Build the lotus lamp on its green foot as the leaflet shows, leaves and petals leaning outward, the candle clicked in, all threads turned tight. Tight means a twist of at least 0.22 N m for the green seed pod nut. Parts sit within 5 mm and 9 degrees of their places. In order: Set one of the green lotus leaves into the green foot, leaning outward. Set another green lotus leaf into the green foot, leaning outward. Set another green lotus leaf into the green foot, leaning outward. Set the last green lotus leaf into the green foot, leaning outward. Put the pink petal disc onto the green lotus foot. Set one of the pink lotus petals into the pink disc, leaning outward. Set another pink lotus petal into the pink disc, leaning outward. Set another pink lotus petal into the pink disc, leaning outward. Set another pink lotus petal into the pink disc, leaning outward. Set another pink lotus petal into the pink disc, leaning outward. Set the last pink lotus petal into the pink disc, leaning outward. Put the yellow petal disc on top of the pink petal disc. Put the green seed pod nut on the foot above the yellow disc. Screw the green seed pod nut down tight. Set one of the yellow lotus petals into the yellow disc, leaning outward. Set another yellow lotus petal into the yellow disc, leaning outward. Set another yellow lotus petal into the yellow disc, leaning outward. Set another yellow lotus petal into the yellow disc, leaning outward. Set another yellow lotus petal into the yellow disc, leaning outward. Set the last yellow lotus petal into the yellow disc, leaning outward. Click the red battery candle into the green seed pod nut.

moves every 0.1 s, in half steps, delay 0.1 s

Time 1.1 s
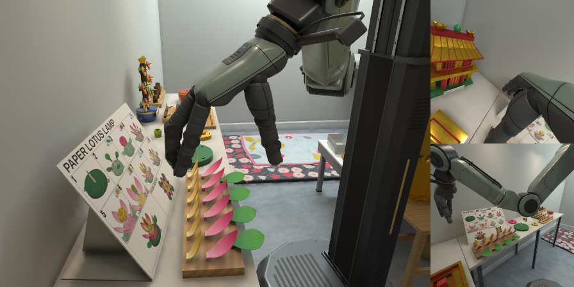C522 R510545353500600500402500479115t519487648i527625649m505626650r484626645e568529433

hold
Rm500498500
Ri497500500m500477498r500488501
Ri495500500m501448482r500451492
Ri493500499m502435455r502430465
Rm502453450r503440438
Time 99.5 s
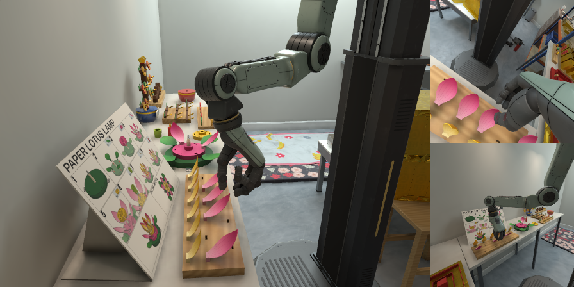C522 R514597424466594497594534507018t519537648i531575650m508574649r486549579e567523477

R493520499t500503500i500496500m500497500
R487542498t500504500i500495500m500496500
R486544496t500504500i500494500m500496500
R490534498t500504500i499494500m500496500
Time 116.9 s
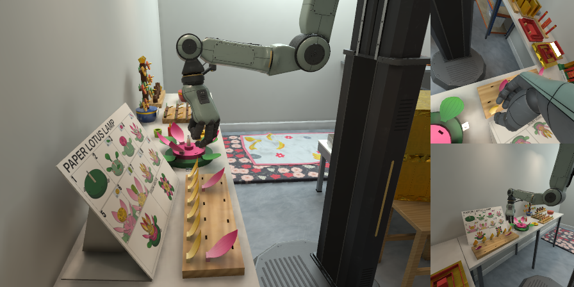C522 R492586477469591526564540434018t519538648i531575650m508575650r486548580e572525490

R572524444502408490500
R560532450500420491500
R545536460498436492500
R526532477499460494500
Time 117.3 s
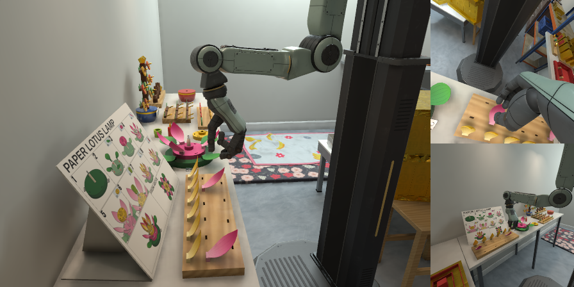C522 R507591464463593504592537490018t519538648i531575650m508575650r486548580e579525491

R508522489500484496500
R500512496499496498500
hold
hold
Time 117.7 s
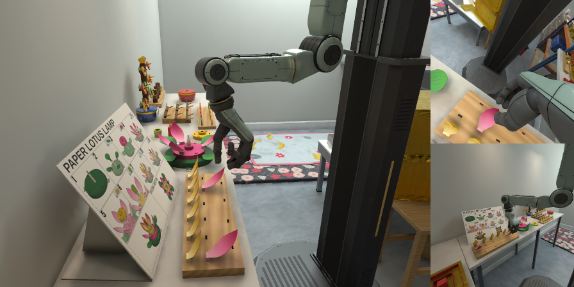C522 R511596460466594497594534508018t519538648i531575650m508575650r486548580e579525490

hold
hold
R493520499t500503500i500498500m500496500
R487542498502502499500t500504500i500496500m500495500
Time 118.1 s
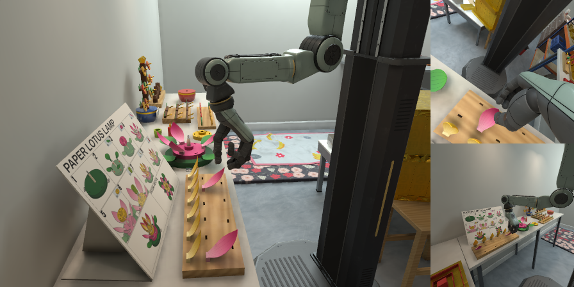C522 R511596460466594497594534508018t519538648i531575650m508575650r486548580e579525490

R487544498t500504500m500495500
R490534498t500504500i500496500m500495500
R496518500t500504500i500496500m500495500
Ri500496500m500495500
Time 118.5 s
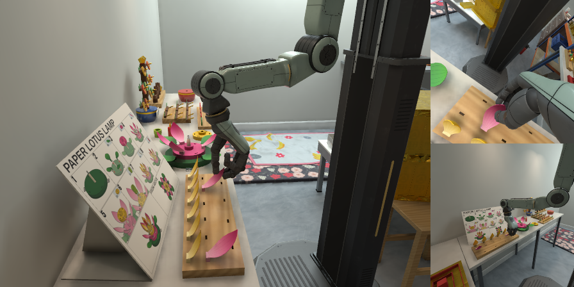C522 R508605460467594498594533507009t519542648i531571650m508569650r486548580e575525489

Rt500504500i500496500m500494500
Rt500504500i500496500
Rt500504500i500496500
Rt500501500i499500500
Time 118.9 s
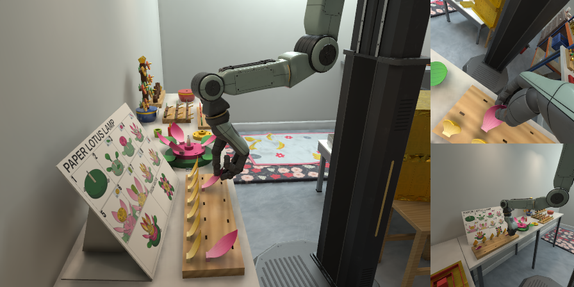C522 R508606460466594498594534507000t519546649i531566650m509563651r486548580e575525489

Rt500504498i499499499m499496498r500500498
Rt501507497i499498499m499495497r500500496
R500494500
R500486500t501508498m500495498r500500496
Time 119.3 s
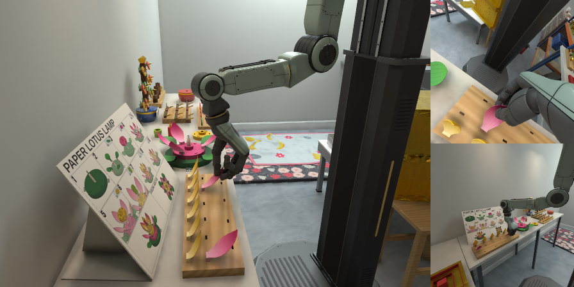C522 R508606460466594498594534507000t519546648i530564649m508562650r486548578e575525489

R502478499i500498499r500500497
R503474501r500500497
R506478508500504500500t500507498r500501497
R512482518500512500500
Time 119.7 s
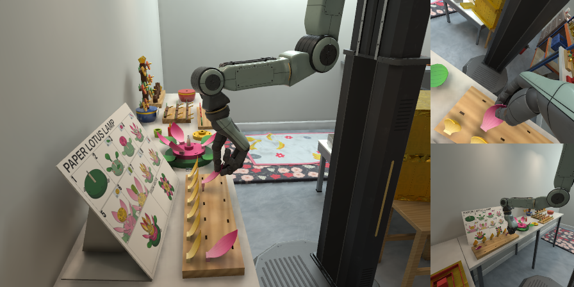C522 R508601460466594498594534507000t520547648i531564649m509562650r486548574e576525489

R523484542500526500500t500505498m499496498r500501497
R529486568500540500500t500504499
R521488582500552500500t500505498r500501498
R506488588500556500500t500506498
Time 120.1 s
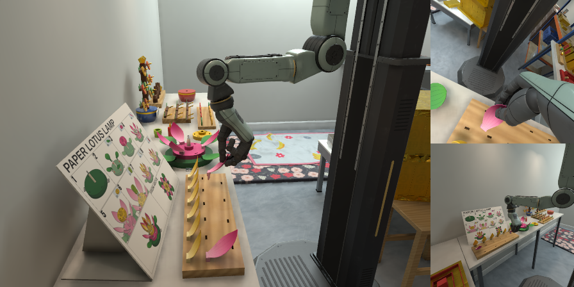C522 R513598469467594504594534489000t520547648i531564649m508562650r486549570e584525492

R483488588499558498500t500507498r500501499
R465488584499558498500r500501499
R447486583502556499500
R430488578504554498500r500501499
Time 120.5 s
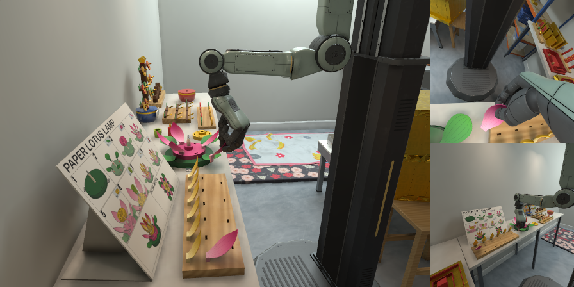C522 R511595489472595516580532450000t520547648i531564649m508562650r486551569e585525491

R427494566502546499500
R433504549502534499500
R454510529502522499500
R478512510
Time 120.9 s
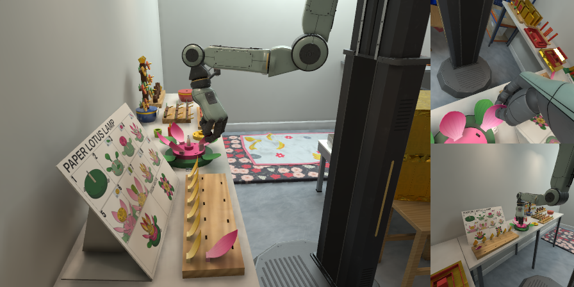C522 R497594504481595524559531425000t520547648i531564649m508562650r486552568e570525494

R494510501501502502500
Rt500504499m500497499
Rr500499501
Ri499499500r500499502
